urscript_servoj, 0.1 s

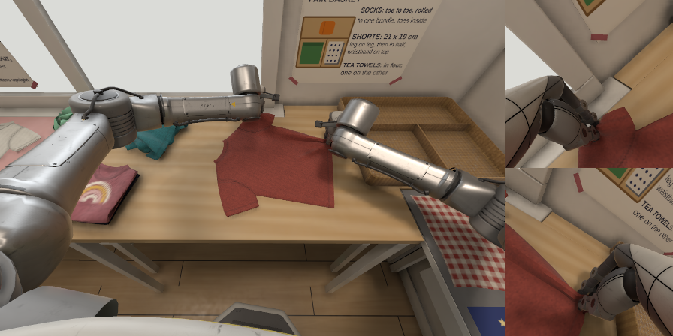R joints 49 42 -60 100 24 -72 71, 725 -170 876, 8 0 -100, 100 -4 8, 0, tips 17 40 135, 25 54 136, 6 54 137, -11 52 132. L joints 67 35 -76 83 36 -61 73, 798 90 902, 8 0 -100, -100 4 -8, 0, tips 17 -42 135, 27 -55 136, 5 -53 135, -11 -51 132. Torso joints 733. Base. Head 9 52. Camera 131 11 1425, 61 9 -79, 15 -99 0
servoj([0.8618, 0.7353, -1.0546, 1.7384, 0.4235, -1.2548, 1.2393]) # right
rq_move(255) # right
set_thumb([0.017, 0.040, 0.135]) # right
set_index([0.025, 0.054, 0.136]) # right
set_middle([0.006, 0.054, 0.137]) # right
set_ring([-0.011, 0.052, 0.132]) # right
servoj([1.1772, 0.6151, -1.3226, 1.4427, 0.6213, -1.0568, 1.2739]) # left
rq_move(255) # left
set_thumb([0.017, -0.042, 0.135]) # left
set_index([0.027, -0.055, 0.136]) # left
set_middle([0.005, -0.053, 0.135]) # left
set_ring([-0.011, -0.051, 0.132]) # left
set_torso([0.733])
set_base([0.000, 0.000, 0.0000])
set_head([0.1498, 0.9002])

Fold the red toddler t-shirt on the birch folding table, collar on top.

servoj([0.8363, 0.7469, -1.0527, 1.7780, 0.3517, -1.2514, 1.2702]) # right
rq_move(254) # right
set_thumb([0.024, 0.086, 0.109]) # right
set_index([0.018, 0.029, 0.122]) # right
set_middle([0.005, 0.039, 0.128]) # right
servoj([1.1561, 0.6568, -1.3109, 1.5510, 0.5473, -1.1002, 1.3319]) # left
set_thumb([0.024, -0.087, 0.108]) # left
set_index([0.018, -0.028, 0.122]) # left
set_middle([0.005, -0.042, 0.128]) # left
set_base([0.000, 0.000, 0.0001])
